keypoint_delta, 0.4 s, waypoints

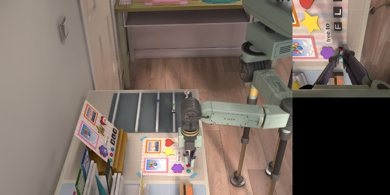R 109 1001 932, 0 100 0, 100 0 -6, 7. Base. Camera 1031, -3 60 80, 100 6 0

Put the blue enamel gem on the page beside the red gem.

R483470553485500501522499499 B500500500
